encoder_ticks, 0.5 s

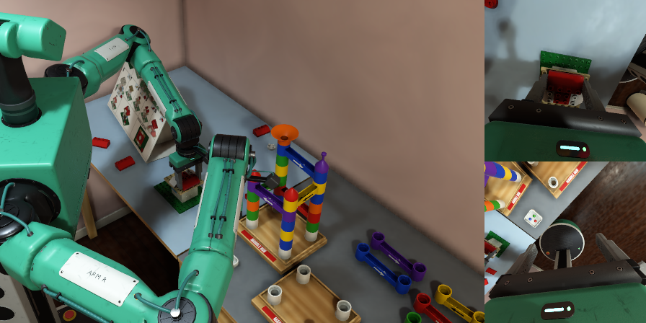R joints 96 39 -82 117 99 -98 79, 486 -130 367, -1 0 -100, 0 -100 0, 110. L joints 67 71 -98 129 64 -73 8, 384 316 94, -1 0 -100, -82 -57 0, 62. Torso joints 667. Base. Camera 436 -920 1234, 7 75 -65, 100 -8 2
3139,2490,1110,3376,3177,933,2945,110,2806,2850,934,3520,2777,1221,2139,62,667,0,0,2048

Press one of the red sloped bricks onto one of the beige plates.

3139,2491,1110,3379,3177,933,2948,110,2801,2853,933,3520,2774,1226,2136,52,668,0,0,2048
